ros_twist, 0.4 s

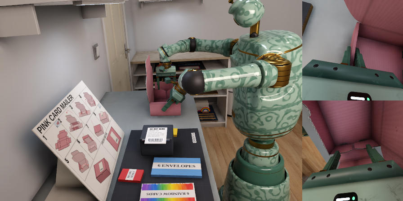R 495 -198 77, 1 -1 -100, 100 1 1, 80. L 506 25 42, 65 -3 -76, -3 -100 2, 13. Base. Camera 462 1157 546, 9 -92 -37, -100 -7 -7

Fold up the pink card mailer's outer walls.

right_twist: {linear: {x: 0.000, y: 0.000, z: 0.000}, angular: {x: 0.00, y: 0.00, z: 0.00}}
right_gripper: {position: 0.080}
left_twist: {linear: {x: -0.001, y: 0.001, z: 0.000}, angular: {x: 0.00, y: -0.01, z: -0.01}}
left_gripper: {position: 0.008}
cmd_vel: {linear: {x: 0.000, y: 0.000}, angular: {z: 0.000}}
